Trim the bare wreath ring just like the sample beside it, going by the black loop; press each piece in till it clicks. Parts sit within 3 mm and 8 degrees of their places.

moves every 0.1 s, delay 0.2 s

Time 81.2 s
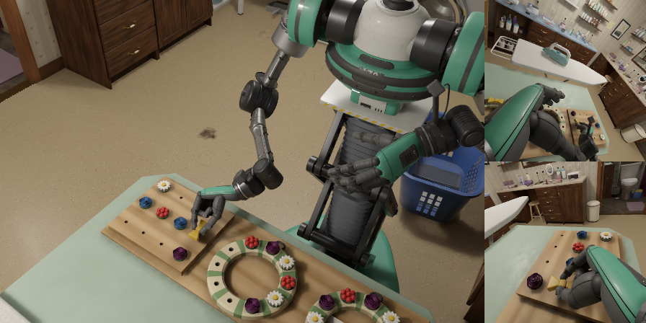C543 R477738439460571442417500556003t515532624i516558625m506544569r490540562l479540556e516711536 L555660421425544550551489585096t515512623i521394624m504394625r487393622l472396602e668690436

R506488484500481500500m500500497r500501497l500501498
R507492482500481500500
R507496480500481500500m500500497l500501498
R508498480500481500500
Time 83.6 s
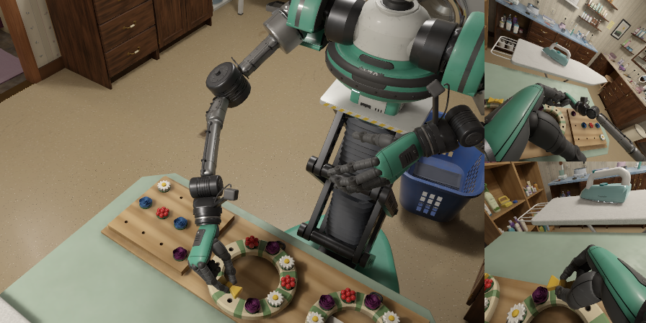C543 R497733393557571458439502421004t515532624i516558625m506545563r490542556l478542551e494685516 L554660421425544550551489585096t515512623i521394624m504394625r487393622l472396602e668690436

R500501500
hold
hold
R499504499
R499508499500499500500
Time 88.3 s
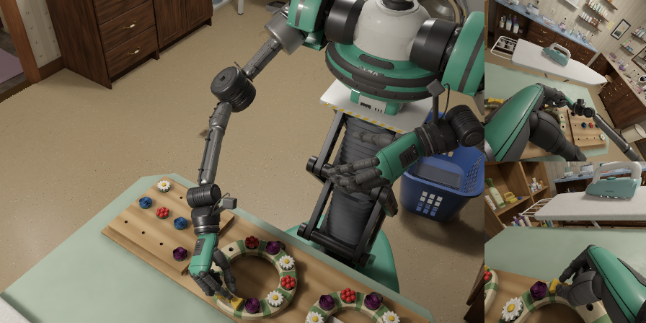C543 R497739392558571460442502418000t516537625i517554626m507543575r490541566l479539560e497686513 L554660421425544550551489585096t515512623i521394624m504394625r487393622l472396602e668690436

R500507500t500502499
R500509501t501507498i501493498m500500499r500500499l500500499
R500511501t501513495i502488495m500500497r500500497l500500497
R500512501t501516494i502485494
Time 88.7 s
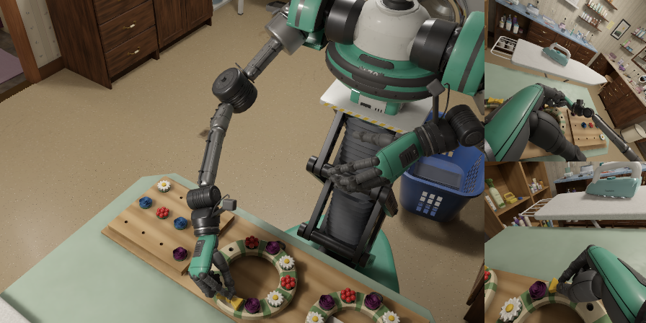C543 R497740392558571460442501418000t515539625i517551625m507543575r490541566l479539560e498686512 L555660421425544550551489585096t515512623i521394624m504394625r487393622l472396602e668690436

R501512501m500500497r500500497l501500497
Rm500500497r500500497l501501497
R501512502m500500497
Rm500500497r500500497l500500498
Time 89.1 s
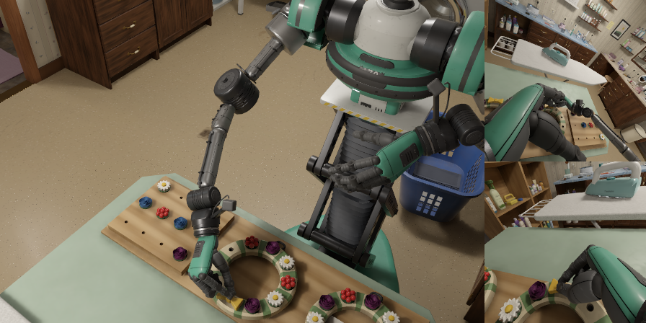C543 R497740392558570459442501418000t516539625i517549625m507543571r490540563l479539556e499687511 L555660422425544550551489585096t515512623i521394624m504394625r487393622l472396602e668690436

Rm500500497r500500497l500500498
R501510502t500512495i501490496m500500498r500500498
R501506502t499498499i499506501m500500502r500500502l500500501
R501504502t499481500i498524501m500500506r500500504l500500505
R501503502t500476500i498529500m500500506
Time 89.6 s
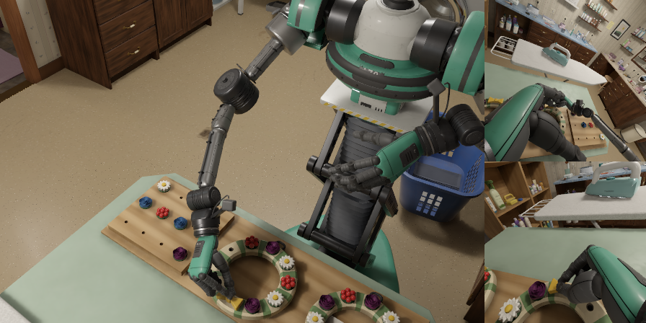C543 R497740392558570459442501419000t516539625i517549625m507543567r491540559l479540553e499687512 L555660422425544550551489585096t515512623i521394624m504394625r487393622l472396602e668690436

R501501501i498533499m500500505l500500504
R500497500i499518499r499500502
R500492500t500496500i500505500
R500489501i500498501r500500502l500500501
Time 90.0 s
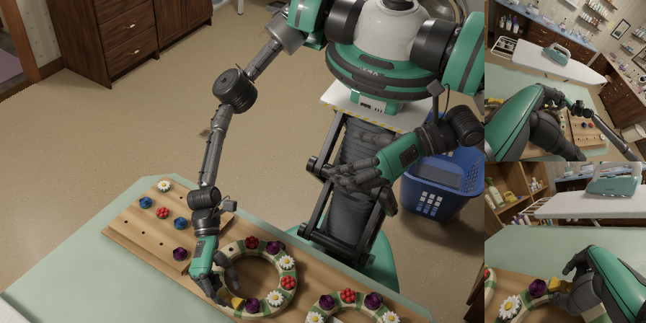C543 R497741392558571460442502418026t515518624i515576625m507543573r491540563l479539558e498687512 L554660421425544550551489585096t515512623i521394624m504394625r487393622l472396602e668690436

R498483504500502500500r500500502
R494478511500505500500
R485479523500510500500e475490532
R477487537500514500500
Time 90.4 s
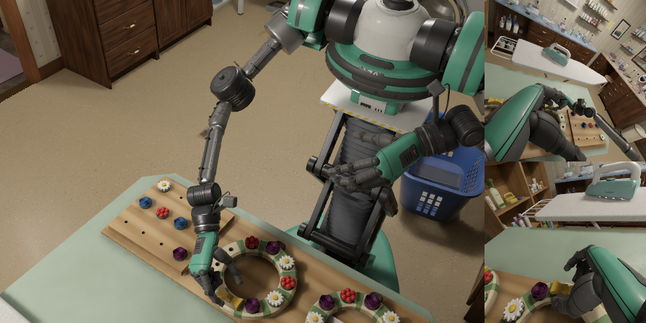C543 R497737393558571460441502419032t515514624i515580625m507543575r490540565l478539559e496685514 L555660421425544550551489585096t515512623i521394624m504394625r487393622l472396602e668690436

R472495547500516500500
R470499550500517500500
R469499549501518500500
R469500549501518499500
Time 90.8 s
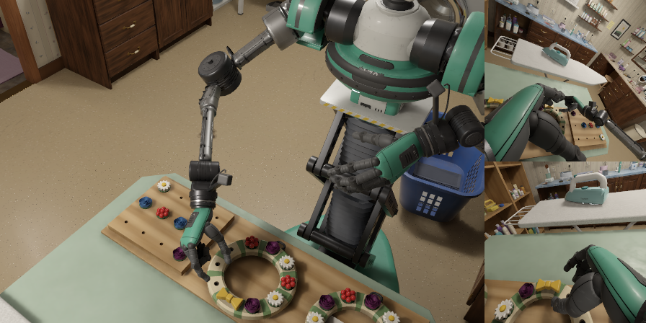C543 R488731406549572450428501431032t515514624i515579625m507543575r490540566l478539560e487684530 L554660421425544550551489585096t515512623i521394624m504394625r487393622l472396602e668690436

R469501549501518499500
R469502549501518500500e498494543
R469501548501518500500
R469500548500518500500
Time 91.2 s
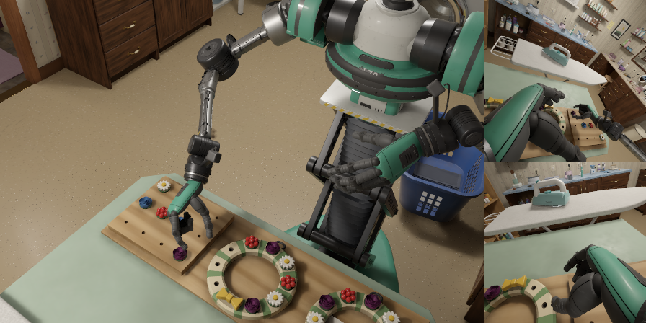C543 R475731425535572440413501451032t515514624i515579625m507543575r490540566l478539560e486685550 L555660421425544550551489585096t515512623i521394624m504394625r487393622l472396602e668690436

R469501548500518500500
R469502549501518500500
R471506544501517500500e500483526
R476512536501515500500
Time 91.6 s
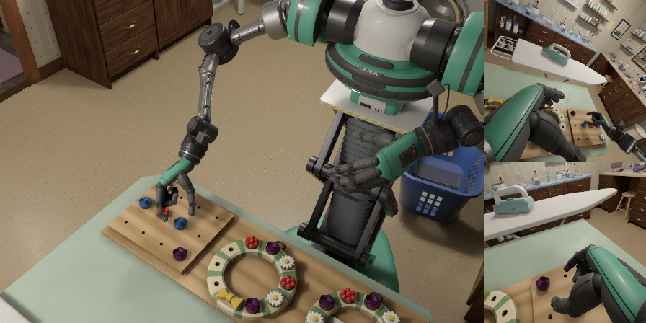C543 R462731444518573434403501475032t515514624i515579625m507543575r490540566l478539560e486681566 L554660421425544550551489585096t515512623i521394624m504394625r487393622l472396602e668690436

R483517525501512500500
R491518514501508500500
R497513505500505500500
R500507501
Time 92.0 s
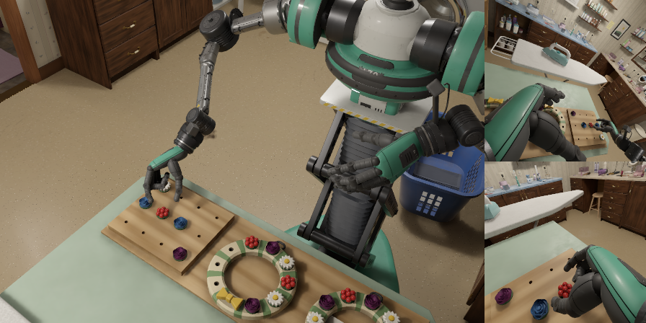C543 R452734459503573432400500495032t515514624i515579625m507543575r490540566l478539560e486676574 L554660421425544550551489585096t515512623i521394624m504394625r487393622l472396602e668690436

hold
hold
hold
R500508495t500505500i500495500
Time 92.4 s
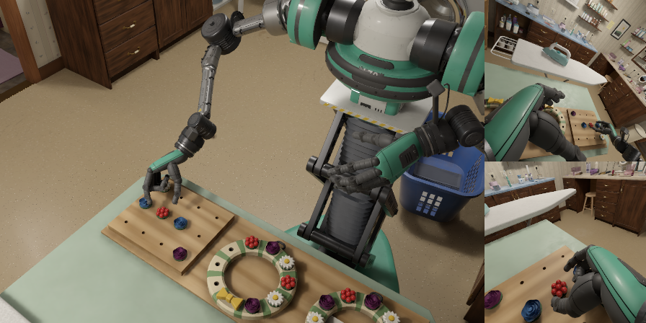C543 R451738461500573432400500500032t515514624i515579625m507543575r490540566l478539560e488679574 L554660421425544550551489585096t515512623i521394624m504394625r487393622l472396602e668690436

R500516491501500500500
R500518491i500495500
R500513494t500504500i500495500
R500507498t500504500i500495500
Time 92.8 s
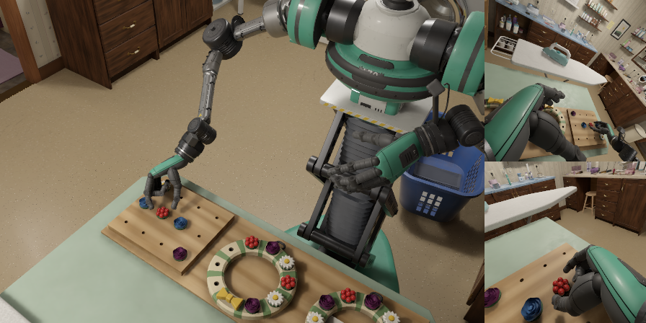C543 R452742459501574432400500500026t515518624i515575625m507543575r490540566l478539560e489682572 L554660421425544550551489585096t515512623i521394624m504394625r487393622l472396602e668690436

Rt500504500i500495500
Rt500504500i500495500
Rt500504500i500495500
R500500500t500503499i500497499
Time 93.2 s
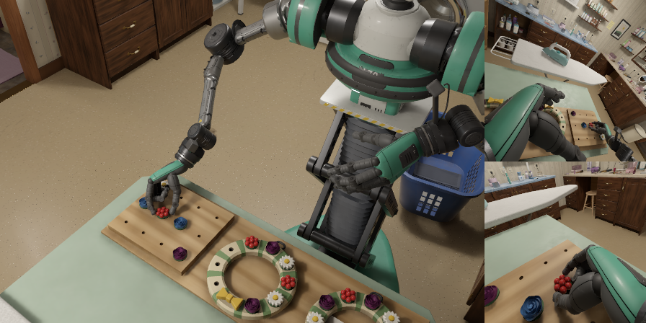C543 R451745458500574432400500500020t515522625i515570625m507543575r490540566l478539560e490685570 L554660421425544550551489585096t515512623i521394624m504394625r487393622l472396602e668690436

Rt500510498i501491498m500500498r500500498l501500498
Rt501516496i502485496m500500497r500500497
Rt501517496i502484496m500500497l501500497
Rt501518495i502483495m500500497r500500497
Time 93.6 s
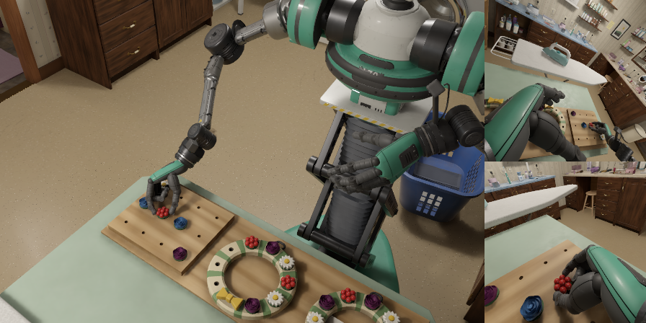C543 R451745458500574432400500500018t515523624i515568625m507543574r490540565l479539559e490685570 L554660421425544550551489585096t515512623i521394624m504394625r487393622l472396602e668690436

R500495500t501518496m500500497r500500497l501500498
R500486500t501517496m500500497l500500498
R503477496m500500497r500500497l500500498
R508470489
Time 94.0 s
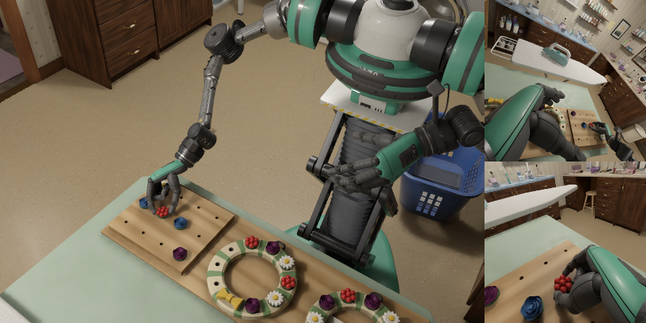C543 R451744458500574433400500500017t515524624i515568625m507543570r490540561l479539556e490685570 L554660421425544550551489585096t515512623i521394624m504394625r487393622l472396602e668690436

R516474478500499500500m500500497r500501497l500501498e496501488
R523483467e501513477
R528494460m500500497r500501498l500501498e506523468
R530498458500499500500
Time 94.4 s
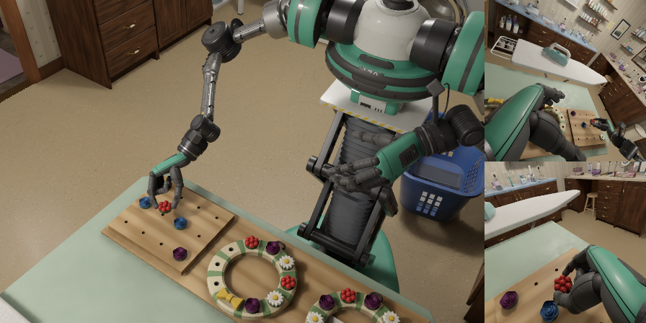C543 R456733452501574432400500499017t515524624i515568625m507543566r490540559l479540553e488683569 L554660421425544550551489585096t515512623i521394624m504394625r487393622l472396602e668690436

R530500459
R530499459m500501499r500501499l500501499
R530500459
R530500459500499500500e514513460
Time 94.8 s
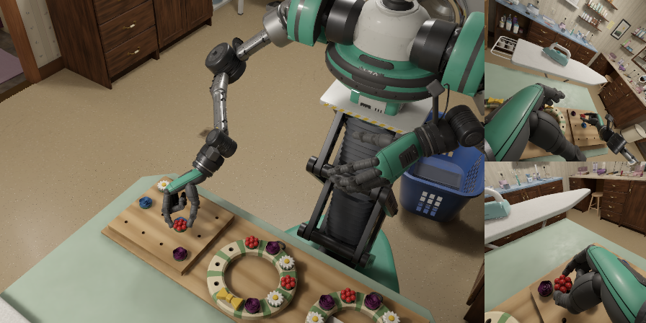C543 R467733435501574433400500498017t515524624i515568625m507543564r490541557l478541552e491692555 L554660421425544550551489585096t515512623i521394624m504394625r487393622l472396602e668690436

R529500459m500501499r499501499e514509459
R529500459e516507459
R528500462e518506462
R525500466e517503467
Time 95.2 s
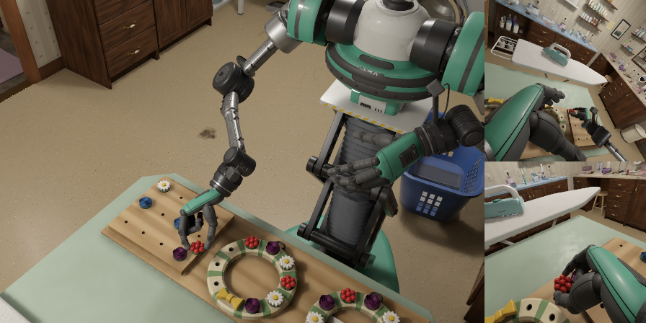C543 R477733420502574433400500497017t515524624i515568625m507544563r490542556l478542551e497698538 L554660421425544550551489585096t515512623i521394624m504394625r487393622l472396602e668690436

R519502474500499500500
R513504483
R507503491
hold
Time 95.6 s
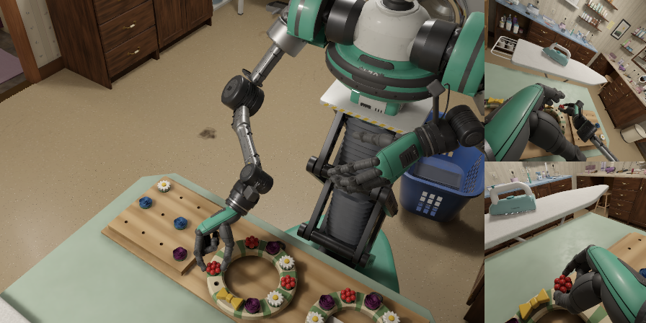C543 R487733406502574433400500497017t515524624i515568625m507545563r490542556l478542551e504700524 L555660421425544550551489585096t515512623i521394624m504394625r487393622l472396602e668690436

hold
hold
R499504500499500500500
R499509500
R499511500
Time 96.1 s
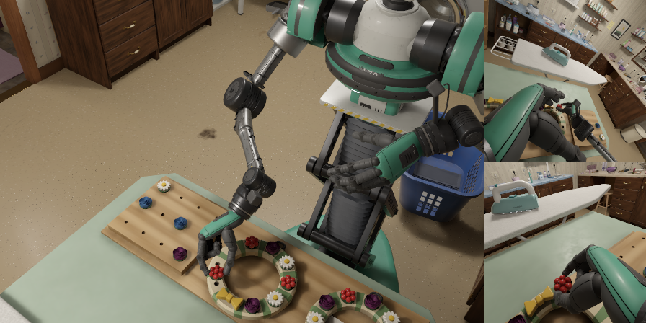C543 R489734404503574433400500496017t515524624i515568625m507545563r490542556l478542551e505700522 L554660421425544550551489585096t515512623i521394624m504394625r487393622l472396602e668690436

R500509500
R500508500
R500507500
R500506500
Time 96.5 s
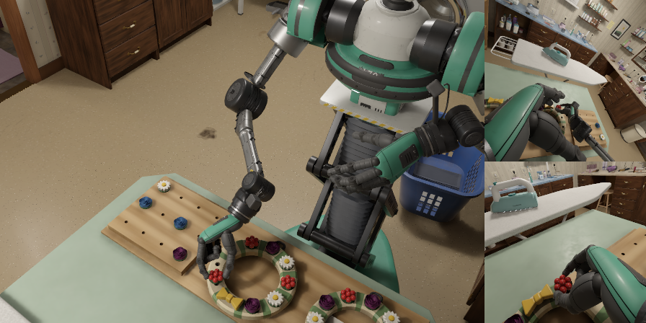C543 R489737403503573432400500496017t515524624i515568625m507545563r490542556l478542551e506701522 L554660421425544550551489585096t515512623i521394624m504394625r487393622l472396602e668690436

R500505501
R500505501
R500504500t500517496i503483495r500501500
hold
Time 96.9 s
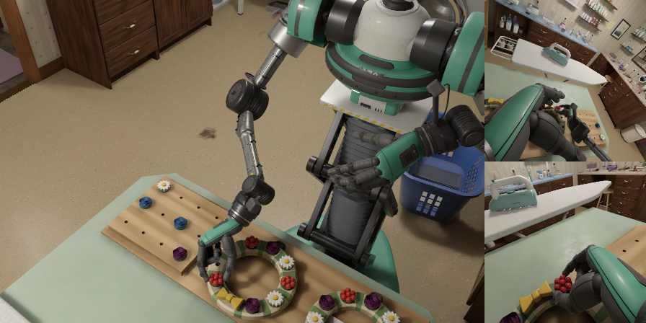C543 R489740404503573432400500496017t515524624i515568625m507545563r490542556l478542551e507701522 L554660421425544550551489585096t515512623i521394624m504394625r487393622l472396602e668690436

hold
hold
hold
hold
